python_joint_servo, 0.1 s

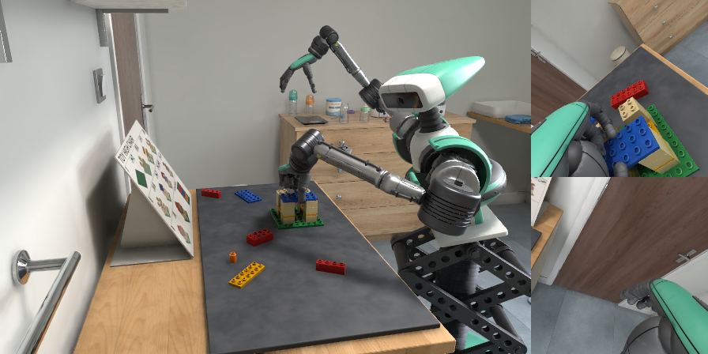R joints 142 54 -76 87 -92 102 -148, 536 -279 312, 0 -1 -100, 100 0 0, 96, tips 15 -12 123, 21 106 124, 4 106 125, -13 107 122, -28 104 102. L joints 130 80 -97 110 126 -70 -42, 484 246 82, 5 -8 -100, -33 94 -9, 19, tips 16 -25 103, 17 -73 107, 7 -45 63, -10 -43 56, -22 -42 51. Torso joints 121. Base. Camera 391 1316 513, 16 -93 -32, -99 -17 -1
right.servo_j([2.482, 0.944, -1.325, 1.521, -1.605, 1.787, -2.577])
right.gripper.move(0.096)
right.move_thumb(0.015, -0.012, 0.123)
right.move_index(0.021, 0.106, 0.124)
right.move_middle(0.004, 0.106, 0.125)
right.move_ring(-0.013, 0.107, 0.122)
right.move_little(-0.028, 0.104, 0.102)
left.servo_j([2.267, 1.398, -1.698, 1.921, 2.194, -1.216, -0.740])
left.gripper.move(0.019)
left.move_thumb(0.016, -0.025, 0.103)
left.move_index(0.017, -0.073, 0.107)
left.move_middle(0.007, -0.045, 0.063)
left.move_ring(-0.010, -0.043, 0.056)
left.move_little(-0.022, -0.042, 0.051)
torso.move(0.121)
base.move(0.000, 0.000, 0.000)

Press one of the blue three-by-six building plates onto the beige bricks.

right.servo_j([2.487, 0.935, -1.325, 1.509, -1.607, 1.790, -2.581])
left.servo_j([2.271, 1.354, -1.698, 1.903, 2.168, -1.265, -0.707])
left.gripper.move(0.005)
left.move_thumb(0.017, -0.034, 0.103)
left.move_index(0.019, -0.058, 0.103)
left.move_middle(0.007, -0.044, 0.063)
left.move_ring(-0.011, -0.042, 0.056)
torso.move(0.119)
base.move(0.000, 0.000, -0.001)
